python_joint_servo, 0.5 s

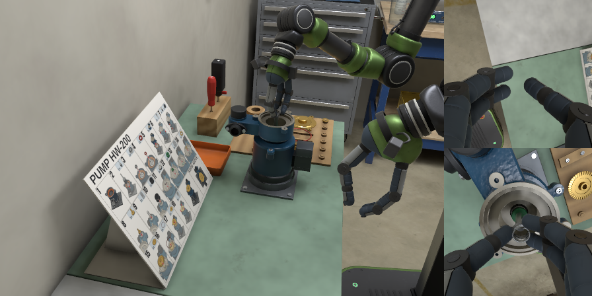R joints -20 12 110 25 -90 147, 514 -19 220, -1 -1 -100, -50 -87 1, 10, tips 0 -13 146, 12 13 147, -12 15 146. L joints 49 -6 138 43 -92 115, 399 457 293, 34 25 -91, 87 -45 20, 13, tips 0 15 145, 12 -14 147, -12 -15 147. Torso joints 723. Base. Camera 590 1042 740, 5 -85 -52, -100 -7 2
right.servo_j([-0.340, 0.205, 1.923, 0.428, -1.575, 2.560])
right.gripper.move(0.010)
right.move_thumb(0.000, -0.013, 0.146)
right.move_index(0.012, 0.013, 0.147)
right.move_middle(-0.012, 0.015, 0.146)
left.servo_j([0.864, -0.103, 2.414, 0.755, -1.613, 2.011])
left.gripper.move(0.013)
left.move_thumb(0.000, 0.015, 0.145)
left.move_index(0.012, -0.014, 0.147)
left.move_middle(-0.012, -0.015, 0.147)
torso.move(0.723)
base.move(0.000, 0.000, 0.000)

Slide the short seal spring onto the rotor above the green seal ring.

right.servo_j([-0.342, 0.208, 1.882, 0.424, -1.562, 2.554])
right.gripper.move(0.000)
right.move_thumb(0.000, -0.010, 0.144)
right.move_index(0.012, 0.009, 0.146)
right.move_middle(-0.012, 0.013, 0.146)
left.gripper.move(0.012)
left.move_thumb(0.000, 0.015, 0.144)
left.move_middle(-0.012, -0.016, 0.147)
